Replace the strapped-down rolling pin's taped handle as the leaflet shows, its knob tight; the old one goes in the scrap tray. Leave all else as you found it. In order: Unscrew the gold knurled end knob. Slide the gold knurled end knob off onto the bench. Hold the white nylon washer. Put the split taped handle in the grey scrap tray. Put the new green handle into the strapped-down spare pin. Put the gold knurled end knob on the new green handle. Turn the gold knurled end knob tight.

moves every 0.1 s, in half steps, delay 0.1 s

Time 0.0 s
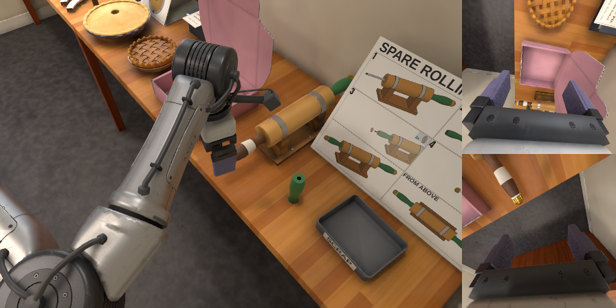C553 R489617343501600501536501407094e454588271 L452595446501600499579500562094e379555483

hold
B500495495
B500483483
B500467468
B501453454
B503445445
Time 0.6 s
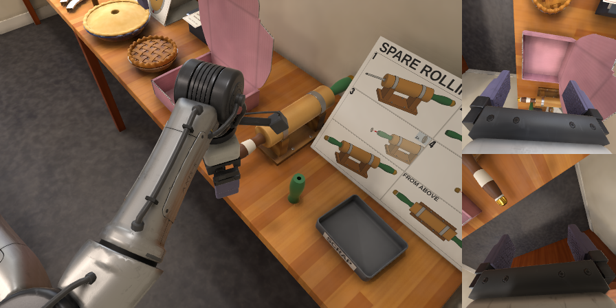C553 R493617322501600501528501404094e453588253 L465595428501600499583500555094e395556470

B505442442
B507446446
B507455455
B506470469
B503487486
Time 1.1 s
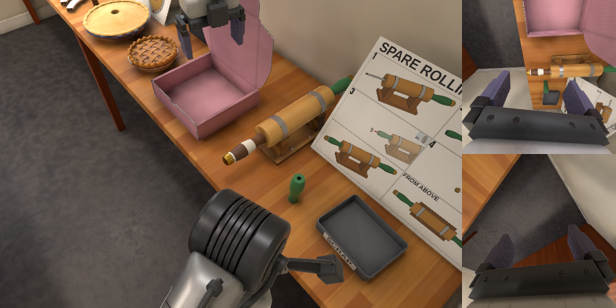C553 R501616275501600501511501401094e448588215 L491595384501600498592500540094e429555440

hold
hold
hold
hold
hold
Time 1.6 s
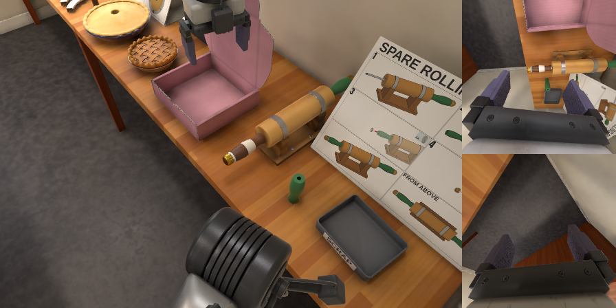C553 R500617276501600501511501401094e447588215 L491595385501600499592500540094e430555439

hold
hold
hold
hold
R498502501503502498460 L497504500499504498460
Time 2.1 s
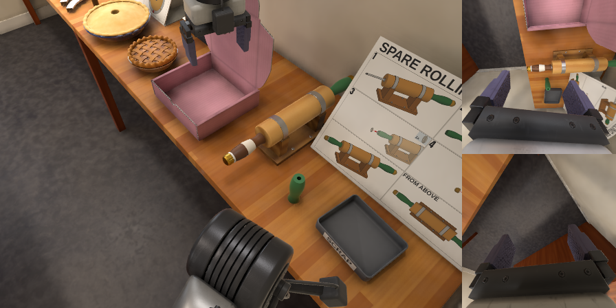C553 R500617276501600501511501401094e448588215 L491595384501600499592500539094e430556439

R496508505507504493460 L496508501499510496460
R492514510512506486460 L490516500497518492460
R489520515518510480500 L486522500495524489500
R488522518523514477460 L482526503494530487460
R488524521525514477460 L480528502494532485461
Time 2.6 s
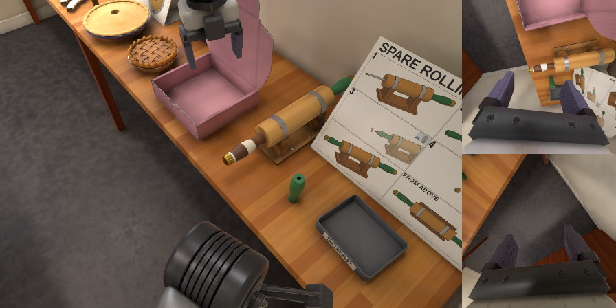C553 R498621279515598513504512401073e440579209 L488599385508600495597494523072e428559445

R490524524525514477500 L480530502494534485500
R490522527527516476500 L480530502494534485500
R492522530528518478500 L481530504494534485500
R495522531531518481500 L478532503494534485500
R497522534531516481500 L478534503493534483500
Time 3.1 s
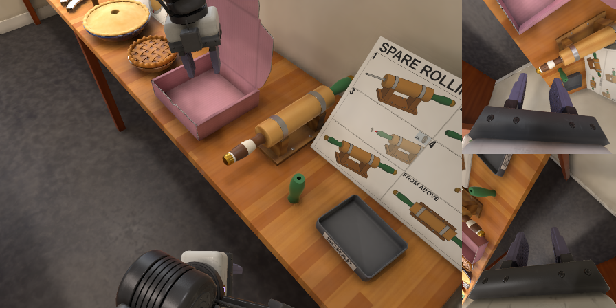C553 R496627285536588532495536407042e433568206 L483607385519597486598480493042e422566455

R498520538532516483500 L478536503493534483500
R498520543533516484500 L476536505494534485500
R501520546532516487500 L475536503496532483500
R500518549532516487500 L473540504495532482500
R501518550534516489500 L471542504495534482500
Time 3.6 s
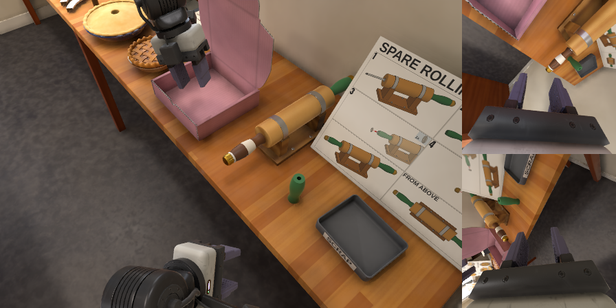C553 R496632297553570548489562422042e435573207 L477616386528592474587464467042e416575464

R502518555534514489500 L467546506496534483500
R501516558534512489500 L467548506496532483500
R499516562535510490500 L465554505495532482500
R497516566536510492500 L459556504496532481500e460538530
R494518571536510492500 L456558504498530480500e459536529
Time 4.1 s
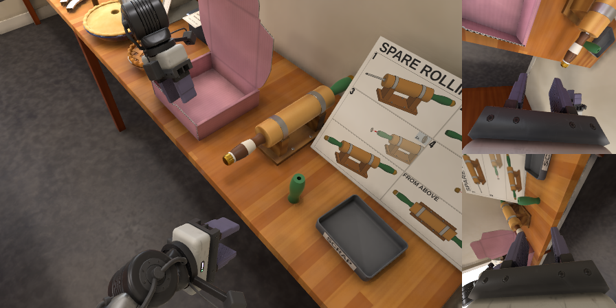C553 R496636312563549560488583446042e441589211 L468630387533586461567450445042e406586472

R491518575536510489500 L461554503497526482500
R488518577536510489500 L470544502498518487500
R482520579536510489500 L480528502499512491500
R477522582535510487500 L488514501
R469524585535510487500e475636572
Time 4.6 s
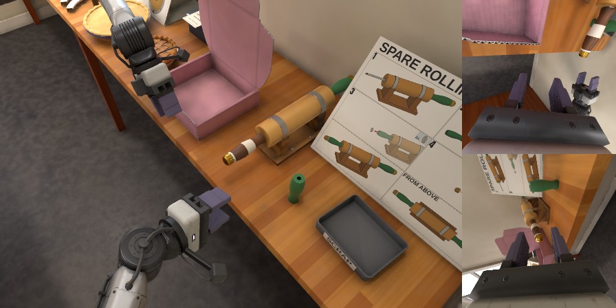C553 R492642332572522566492597477042e442620223 L461639387536582455551442436042e399592476

R464522581532510487500
R464522574529510489500
R472518554521508492500
R480510534513504494500
R492504513505502497500
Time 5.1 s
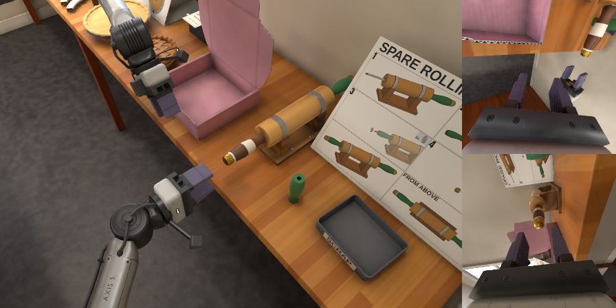C553 R484646349578501563500600499042e432645239 L460639388536582455552443436042e399592476

hold
hold
hold
R500500503533500526500
R501500502566500552500
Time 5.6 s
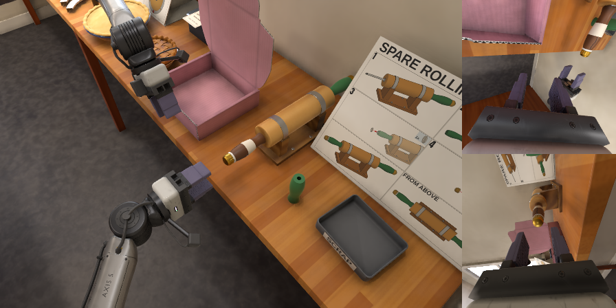C553 R484646349578500563494600508042e430647240 L460639387536582455552443436042e399592476

R498502501581500563500e447534515
R499500498581500563500
R500500500582500564500
R500500500582500564500
R498500501581500563500
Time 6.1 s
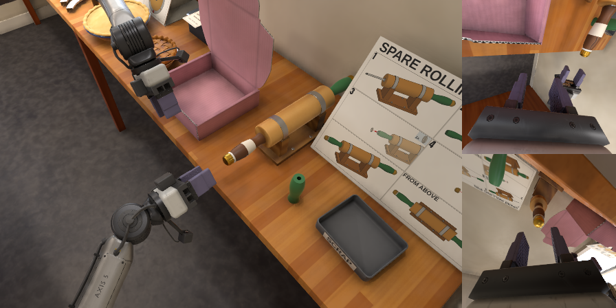C553 R484647349578500563446551567042e415656246 L460639387536582455552443436042e399592476

R499500498581500563500
R500500500579500564500e445528536
R500500500579500564500
R500500500581500563500
R500500500581500563500e453518541
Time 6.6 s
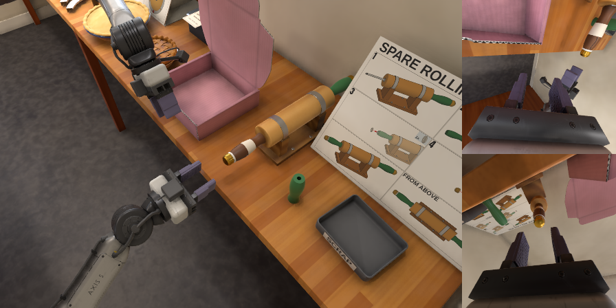C553 R483647349578500563442462572042e399664256 L460639387536582455552443436042e399592476

R500500500581500563500
R502498499579500564500
R500500500579500564500
R498500501581500563500
R498500501581500563500e466510541
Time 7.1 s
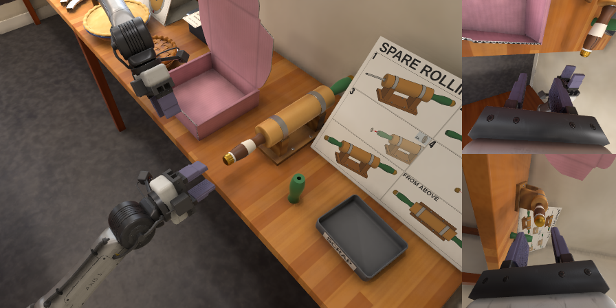C553 R483646349578500563484403519042e389667267 L460639387536582455552443436042e399592476

R500500500576500559500
R506500501550500540500
R509500506527500520500
R515498511518502515500
R519498516522502517500
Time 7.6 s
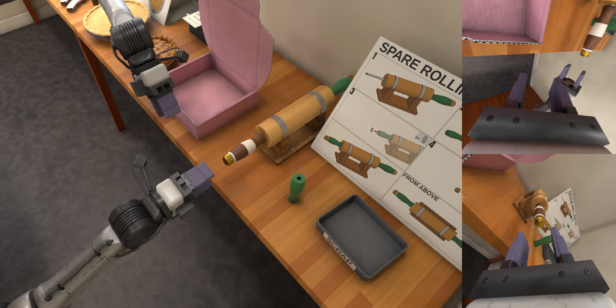C553 R485646350578500563518404477042e385669275 L460639387536582455552443436042e399592476

R520498518523500518500
R523498518524500517500
R524500517525500519500e517506532
R527498520524500520500e520504535
R529500524518500515500e523504535
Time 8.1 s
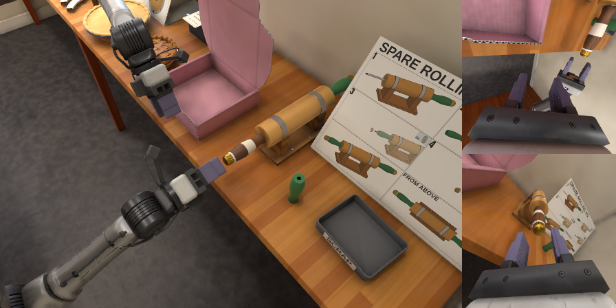C553 R491646355578500563534416457042e389670284 L460639387536582455552443436042e399592476

R529498524510500508500e524502534
R523500518e521502522
R514500510e514500512
R505500504e506500505
R501500502e501500502 L500500500
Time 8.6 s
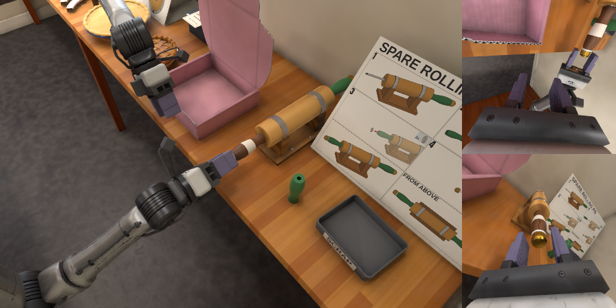C553 R496646359578499563537419454042e393671289 L460639387536582455552443436042e399592476

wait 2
R500500500500500500460
R500500500500500500460
R500500500500500500460
hold
R500500500500500500464
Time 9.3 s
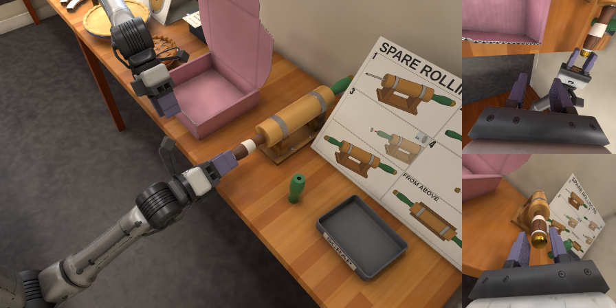C553 R496646359578499563537419454028e393671289 L460639387536582455552443436042e399592476

hold
hold
hold
R500500500495500496500
R500500500464502474500
R500500500430502446500
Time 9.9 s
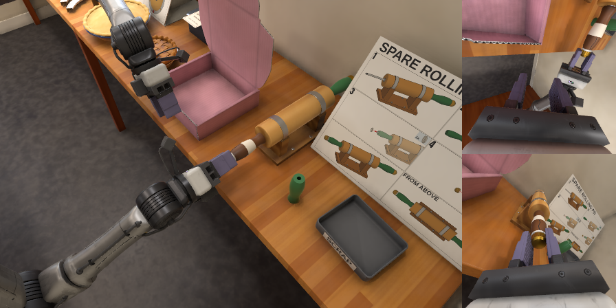C553 R496646359578500562530413461025e394671288 L460639387536582455552443436042e399592476

R499500498413500432500e541494440
R499500498409498430500
R500500500409500430500
R500500500409500430500
R500500500410500431500e548484444
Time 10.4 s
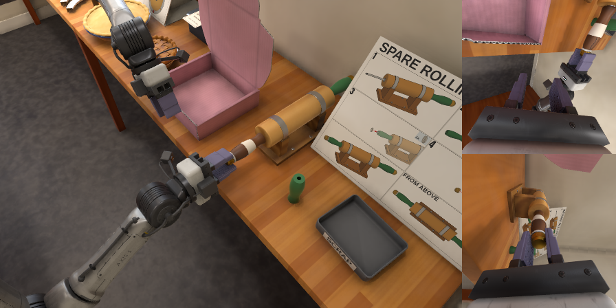C553 R496646359578500562470412538024e404669275 L460639387536582455552443436042e399592476

R500500500410500431500
R500500500413500432500
R500500500412500430500
R500500500410500431500e565466447
R500500500410500431500
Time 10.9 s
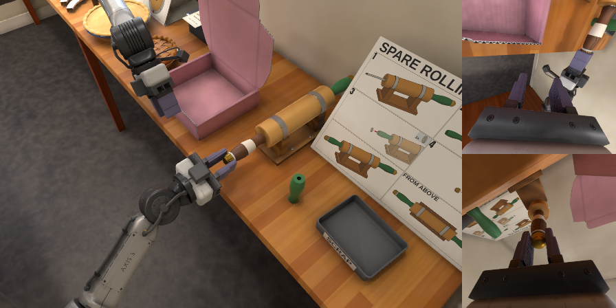C553 R496646359578500562438496578024e419662262 L460639387536582455552443436042e399592476

R500500500412500430500
R500500500412500430500e570456460
R500500500410500431500
R500500500409500430500
R500500500412500430500
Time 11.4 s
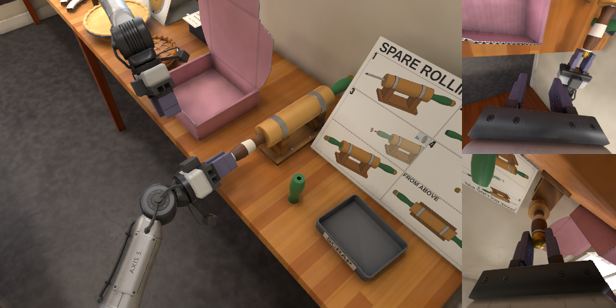C553 R496646359578500562466583543024e437651252 L461639387536582455552443436042e399592476

R500500500412500430500
R500500500412500430500e555454488
R500500500410500429500
R500500500410500429500
R500500500412500430500
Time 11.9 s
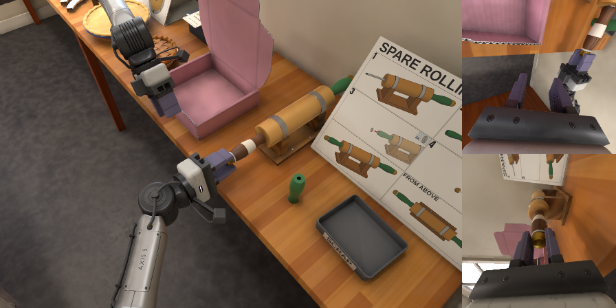C553 R496646359578500562526591467024e450640249 L461639387536582455552443436042e399592476

R500500500412500430500e540464501
R500500500410500429500
R500500500410500429500
R500500500412500430500
R500500500412500430500e532464507
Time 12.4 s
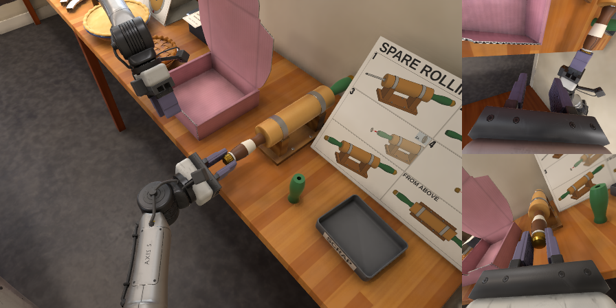C553 R496646359578500562562511422024e459631250 L460639387536582455552443436042e399592476

R500500500409500430500
R500500500409500430500
R500500500410500431500
R500500500412500430500e528468512
R499500498417500434500
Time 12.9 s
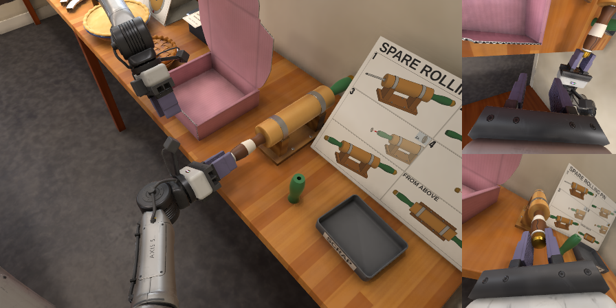C553 R496646359578500562538421452024e466622252 L460639387536582455552443436042e399592476

R500500500446500458500
R500500500478500483500
hold
hold
R500500500500500500510
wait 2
R500500500503500500500
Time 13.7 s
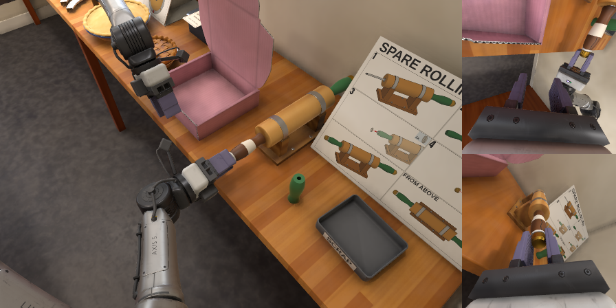C553 R496646359578500562521406473024e468620253 L460639387536582455552443436042e399592476

R500500500505500504500
R500500500512500511500
R500500500540500533500
R498500501571500555500
R497500500586500567500e477528492
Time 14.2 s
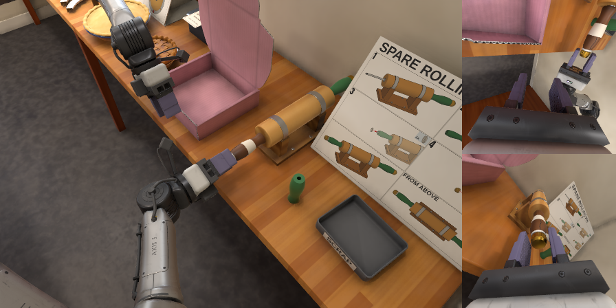C553 R496646359578500562536418455034e466623252 L461639387536582455552443436042e399592476

R497500500590500569500
R502500499590500569500
R500500500590500569500
R500500500590500569500e472530495
R500500500591500570500
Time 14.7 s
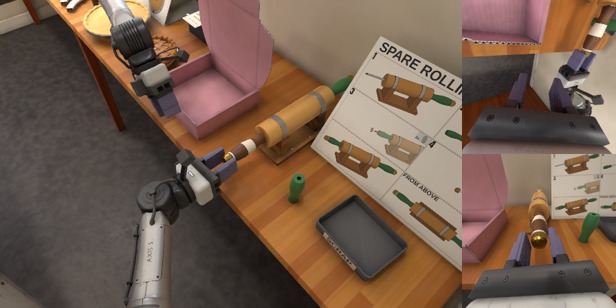C553 R496646359578500562562506422034e459631250 L460639387536582455552443436042e399592476

R500500500590500569500
R500500500588498570500
R498500501590498569500e466534497
R500500500590500569500
R500500500588500570500
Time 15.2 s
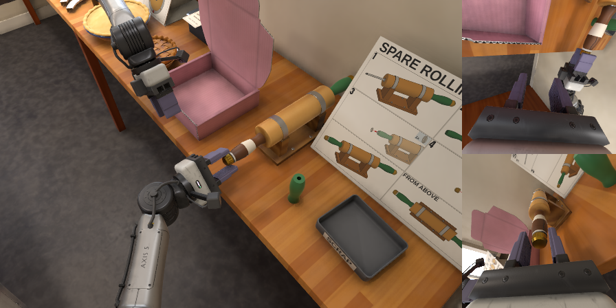C553 R496646359578499563530588463034e450640249 L460639387536582455552443436042e399592476

R500500500588500570500
R499500498587500568500e453540509
R499502498590500569500
R500500500590500569500
R498500501588500570500e440544523
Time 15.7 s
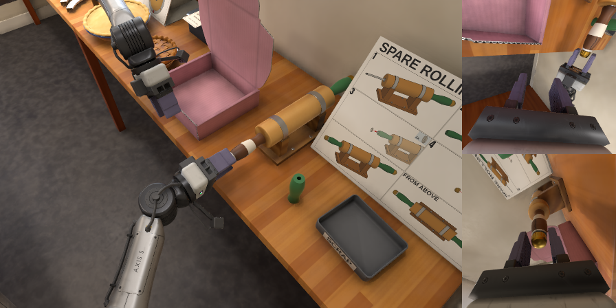C553 R496646359578500562469587539034e436651252 L461639387536582455552443436042e399592476

R498500501588500570500
R500500500590500569500e435542533
R500500500590500569500
R500500500590500569500
R500500500588500570500
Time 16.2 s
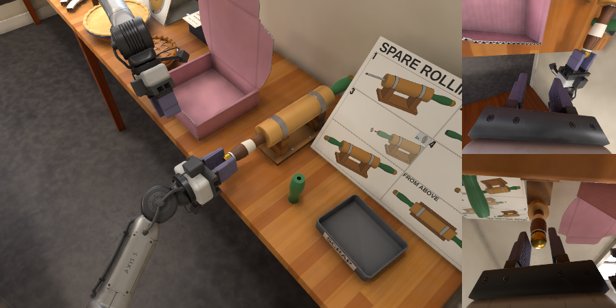C553 R496646359578500562438503578034e419662261 L460639387536582455552443436042e399592476

R500500500587500568500
R500500500589500567500e446524548
R500500500590500569500
R500500500588500570500
R500500500588500570500
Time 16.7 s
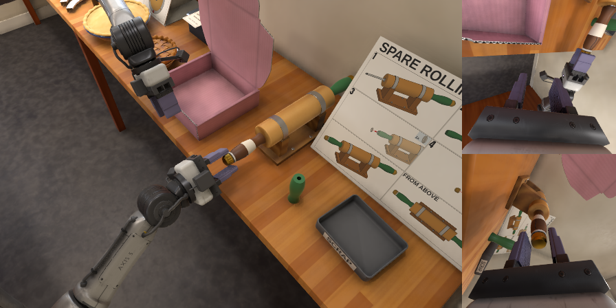C553 R496646359578499562466416542034e405668273 L460639387536582455552443436042e399592476

R500500500587500568500
R500500500589500567500
R500500500589500567500e462508551
R500500500582500564500
R500500500552500542500
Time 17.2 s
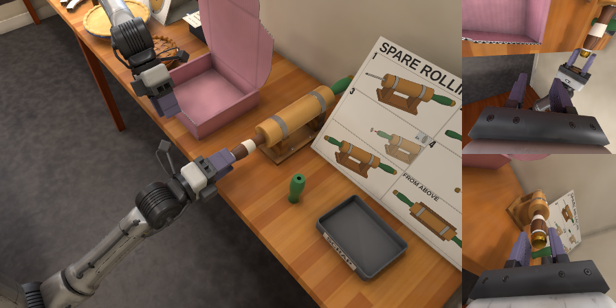C553 R496646359578499562525409467034e395671287 L460639387536582455552443436042e399592476

R500500500520500515500
R500500500
hold
R500500500500500500466
hold
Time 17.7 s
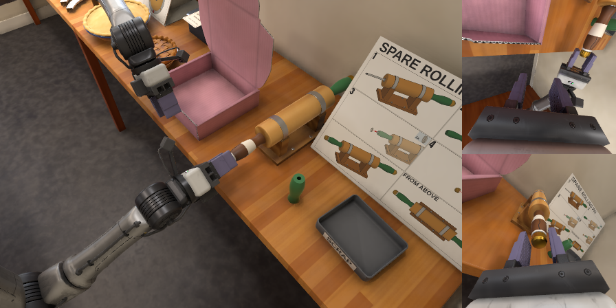C553 R496646359578499562536419453034e394671288 L460639387536582455552443436042e399592476

hold
hold
hold
hold
R500500500492500496500
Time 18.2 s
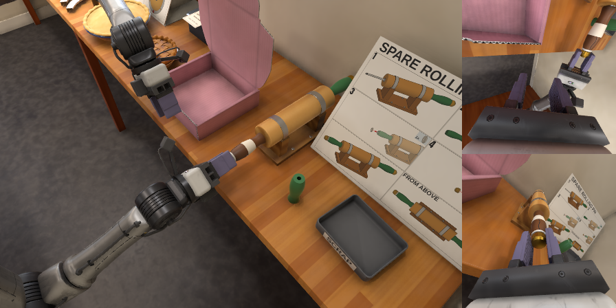C553 R496646359578499562536420453025e394671289 L461639387536582455552443436042e399592476

R500500500463500472500
R500500500430500446500
R500500500414500433500
R500500500410500431500e541490444
R500500500410500431500
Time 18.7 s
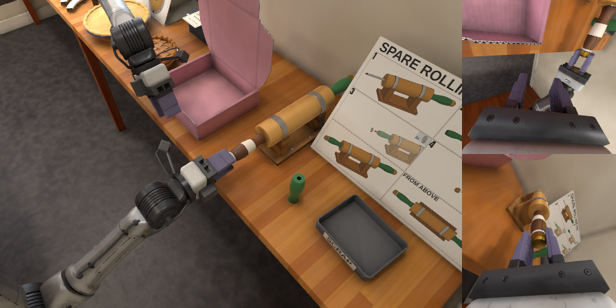C553 R496646359578500562501400499025e401670279 L460639387536582455552443436042e399592476

R500500500412500430500
R500500500412500430500e548484447
R500500500412500430500
R500500500412500430500
R500500500412500430500e559472451
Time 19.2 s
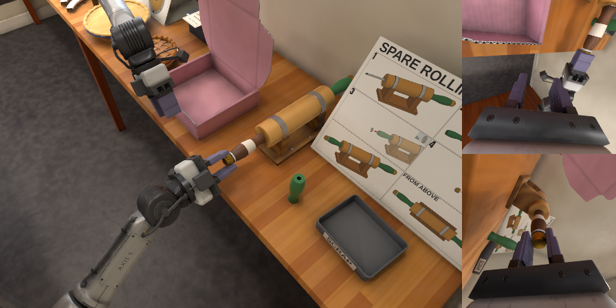C553 R496646359578500562447447566025e413665266 L461639387536582455552443436042e399592476

R498500501412500430500
R498500501410500431500
R498500501410500431500
R498500501412500430500e573452461
R498500501412500430500
